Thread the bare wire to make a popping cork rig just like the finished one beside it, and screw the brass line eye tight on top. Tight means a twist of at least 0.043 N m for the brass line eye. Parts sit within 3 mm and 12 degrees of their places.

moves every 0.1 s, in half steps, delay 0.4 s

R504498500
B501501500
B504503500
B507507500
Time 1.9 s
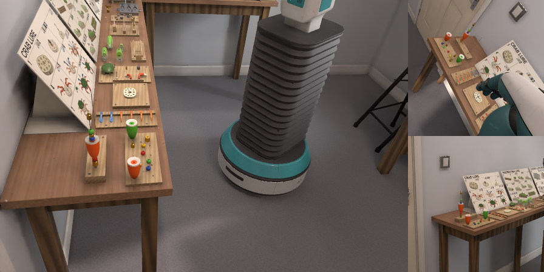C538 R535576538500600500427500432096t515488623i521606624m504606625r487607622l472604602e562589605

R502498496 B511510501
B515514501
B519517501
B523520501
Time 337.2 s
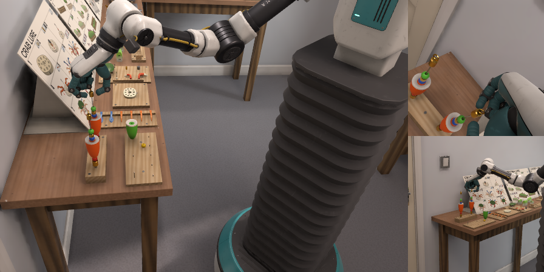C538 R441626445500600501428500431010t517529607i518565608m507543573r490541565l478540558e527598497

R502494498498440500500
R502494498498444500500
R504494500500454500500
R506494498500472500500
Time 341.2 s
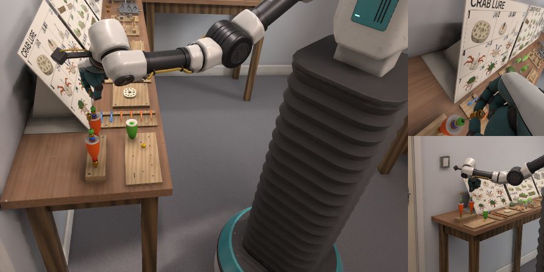C538 R442626445500600500452500588001t517534606i519556608m507545562r490542556l478542551e527584458

Rt500503499i500497499m500500502
R504496500500496502500t500501499i500499499m500500499r500500499l500501500
R504496500500492502500t500499500i500501500l500501499
R504496500500468500500t500497501i500503500
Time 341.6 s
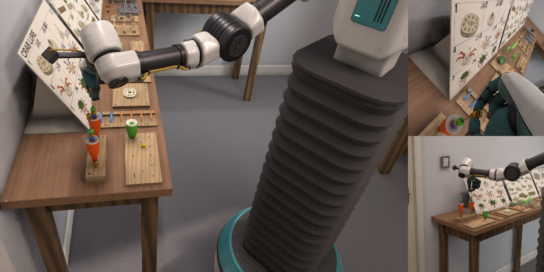C538 R442626446500600500458500591001t518534607i519556608m507544565r490542558l479541552e526582457

R502496502500442500500t500494501i500505500
R504498504500422500500t500493500i499508499m500499504r500499504l501498502
R502498502500406502500t500498499m500500506l500499503
R502498502500392502500i499503500m500500506l500498505
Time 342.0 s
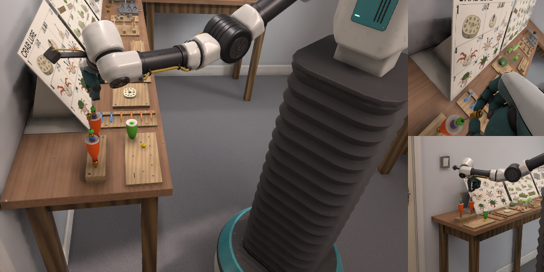C538 R442626445500600500446500584004t517532607i519558608m507544563r490542557l478542552e528585459

R502496502500386500500m499500506r500498504l500499503
R502496500500384500500m499500505l500500502
R500496498500382500500r500499503l500500502
R500496498498382500500m500500502r500500502
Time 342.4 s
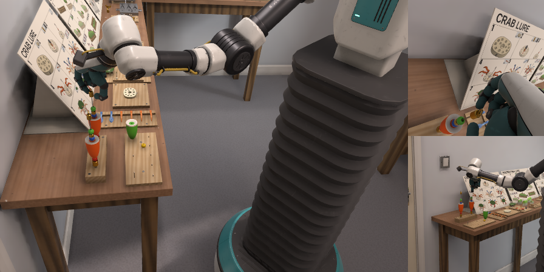C538 R442626446500600500409500542011t517528607i518565607m507544569r490541560l478540555e533600473

R500494498498386500500
R500494496498392500500r500500502l501500502
R500496496498396500500r500501501
R500496496498400500500
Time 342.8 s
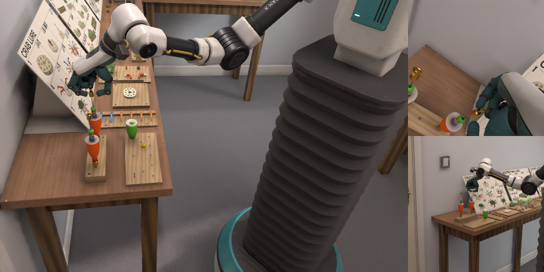C538 R441626446500600501410500457010t517529606i517565608m506543574r490540564l478539558e531602491

R500496498498408500500
R502494498498424498500
R502494498498434498500
R504496498500440500500
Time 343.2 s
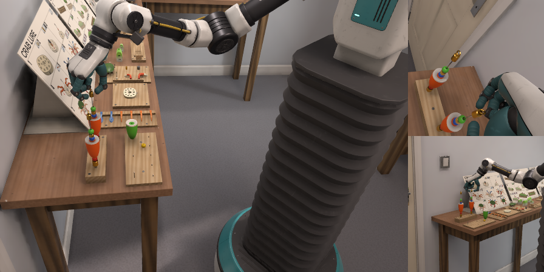C538 R441626445499600501452500412010t517529606i517565608m506543574r490540566l479539559e523594497

R506496498500452500500
R506494498500472500500
R506494500
hold
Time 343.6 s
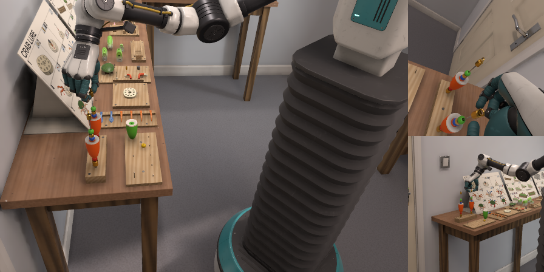C538 R440626444499600500502500400010t517529606i517565608m506543574r490540566l479540559e515582489

hold
Rt500505500i500495500
hold
Ri501495500
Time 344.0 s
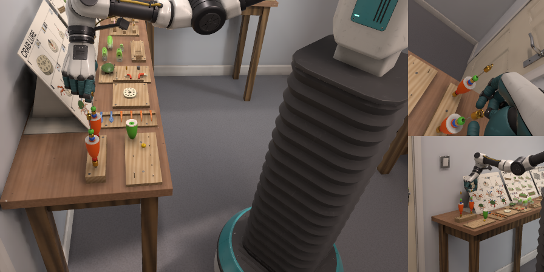C538 R441626444500600499510500401010t517529606i517565608m506543574r490540566l479540559e513576485

Rt500502500i501494500
hold
Rt500502500i500494500
Rt500499499i500498499
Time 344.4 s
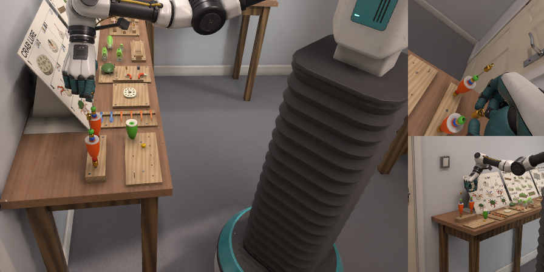C538 R441626444500600500510500400003t517534606i518560608m506543574r490540566l479540559e513576485

Rt501502498i501497497m500500498r500500498l500500498
Rt501506496i501495495m500500497r500500497
Rm500500497l501500497
R504496500500502500500t501507497i501493497m500500497r500500497
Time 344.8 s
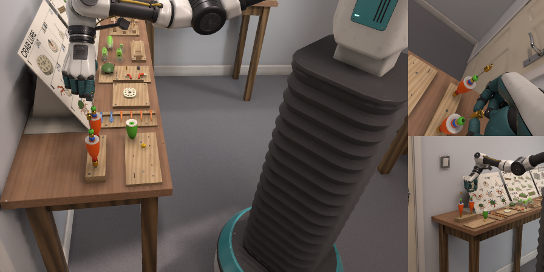C538 R441626444500600500510500400002t517533606i519556608m506543574r490540565l479540559e513576484

R504494502500520500500m500500497r500500497l501500498
R504494502500542502500m500500497l500500498
R506496504500556502500m500500497r500500497l500500498
R506496502498560500500
R504496502500572500500m500500497r500501497l500501498
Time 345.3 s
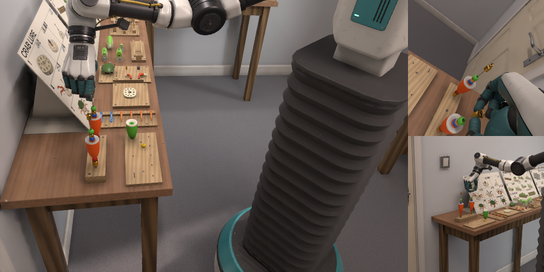C538 R441626444500600499508499400000t518534606i519556608m506543570r490540562l479540556e514578486

R504498502500586500500
R506498500500596500500m500500497l500501498
R506498500498604500500m500501498r499501498l500501498
R506496500500608500500
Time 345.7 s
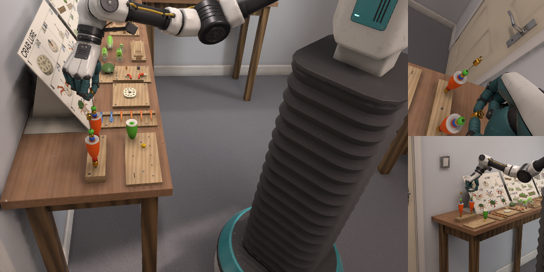C538 R441626445499600500471499404000t518534606i519556608m506543567r491540559l479540554e521591496

R504496500500614500500
R504498500500618500500m500501499r500502499
R504498500500620500500
R506496502502618498500
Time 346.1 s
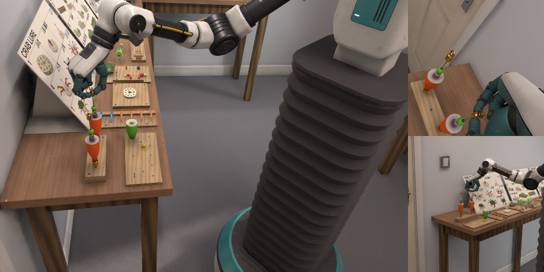C538 R441626446499600499414499449001t518534606i519556608m506544563r490542556l478541551e529601495

R508496500502618498500
R508496498502614498500
R508496498502600498500
R506496498502586498500
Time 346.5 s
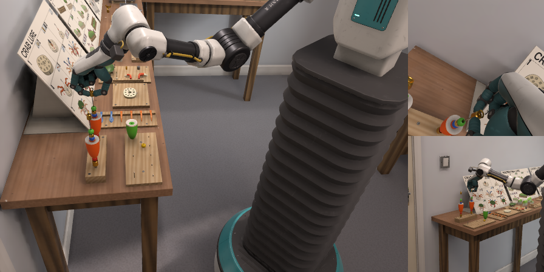C538 R441626446499600498401499516001t518534606i519556608m506545562r490543556l478542551e533602478

R506496498502570498500
R506496498502542498500
hold
hold
